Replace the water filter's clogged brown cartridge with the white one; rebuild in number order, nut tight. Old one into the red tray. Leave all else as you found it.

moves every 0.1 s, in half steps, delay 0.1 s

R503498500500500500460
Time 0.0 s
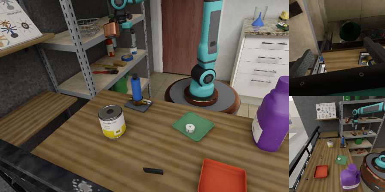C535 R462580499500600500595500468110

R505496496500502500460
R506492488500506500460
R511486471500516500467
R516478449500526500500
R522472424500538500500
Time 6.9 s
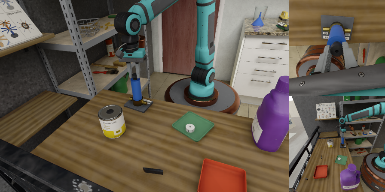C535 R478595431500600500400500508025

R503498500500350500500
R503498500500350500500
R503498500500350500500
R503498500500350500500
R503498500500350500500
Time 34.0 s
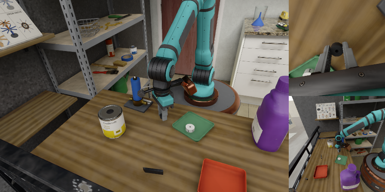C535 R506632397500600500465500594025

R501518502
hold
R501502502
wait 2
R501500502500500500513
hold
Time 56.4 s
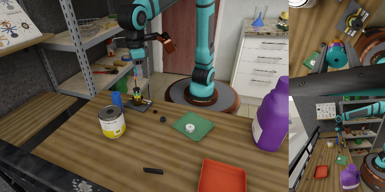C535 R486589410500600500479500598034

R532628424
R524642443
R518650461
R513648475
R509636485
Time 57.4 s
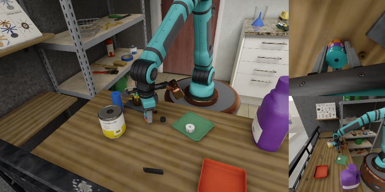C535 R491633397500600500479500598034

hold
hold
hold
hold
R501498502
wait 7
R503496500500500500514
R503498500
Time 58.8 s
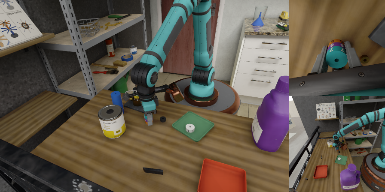C535 R491634397500600500479500598034

R501500502
R501500502
hold
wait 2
R501490502
R501478502
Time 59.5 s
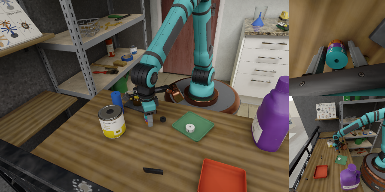C535 R491635397500600500479500598048

R501452502
R503422500
R501390502
R501364504
R497350512
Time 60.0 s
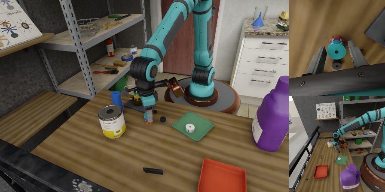C535 R491624397500600500479500598048

R494342522
R489346539499500506500
R481352558498500514500
R470372582495500529500
R457394604491500547500
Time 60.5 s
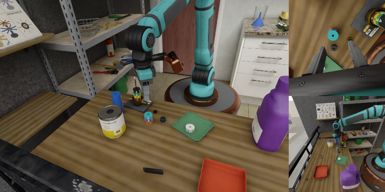C535 R489596403497600499479500598048

R450424618487500558500
R449452621488500563500
R455480608489500554500
R463502589492500542500
R475520565495500526500
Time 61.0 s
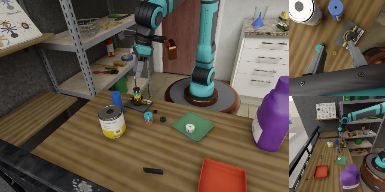C535 R480585423464593492479500598048

R485530542
R494528525
hold
hold
hold
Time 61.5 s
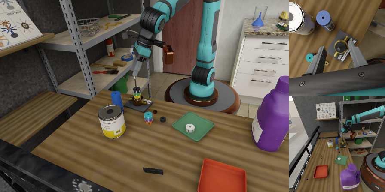C535 R477589430456590491479500598048

hold
R501500502
R501512502
R501528502
R501558502
R501586502
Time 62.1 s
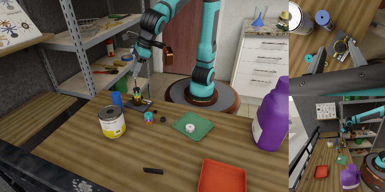C535 R477591430456589491479500598048

R501610502
R501624502
R501616502
R502602503
R504574502
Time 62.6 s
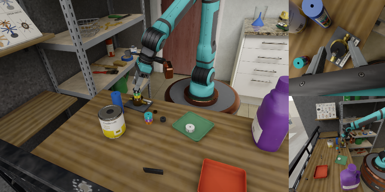C535 R477612430456589491479499598048

R504548502
R503524500
hold
hold
hold
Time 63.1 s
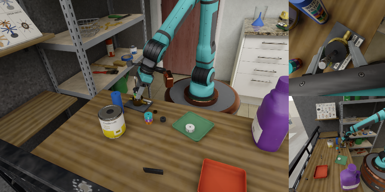C535 R477620430456589491479500598048

R501498502500500500480
hold
hold
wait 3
R501488502500500500490
R501476502
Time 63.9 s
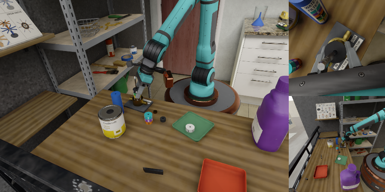C535 R477620430456590491479500598034

R501450502
R503428500
R503408500
R503396500
R503394500
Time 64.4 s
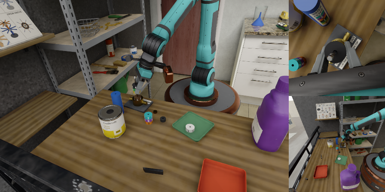C535 R477610430457590491479500598034

R501398502
R501416502
R502436503
R501460502
hold
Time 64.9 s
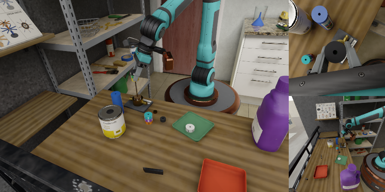C535 R477594430457590491479500598034

R501490502498500501500
hold
hold
hold
R503488500
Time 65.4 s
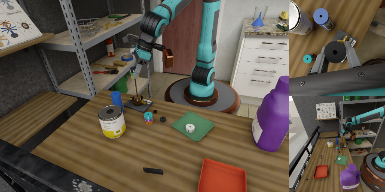C535 R477593431456589490479500598034

R502474499
R500456490
R496444478
R488454449
R482474418
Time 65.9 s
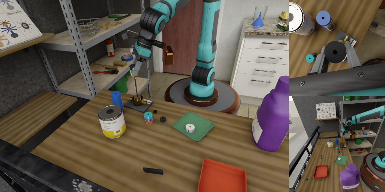C535 R476587429456589490479500598034

R476516397
R476552392
R479588405
R484612424
R489628443
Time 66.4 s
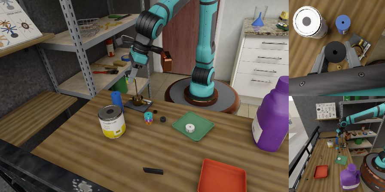C535 R472593411456589491479500598034

R492638461
R495642474
R498640484
R501624492
R502602496
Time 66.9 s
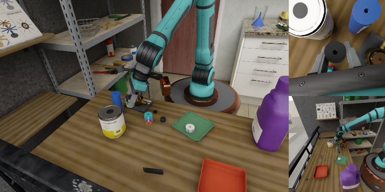C535 R470619404456589491479500598034

R503574498
R503552500
R503536500
R501526502
R501516502
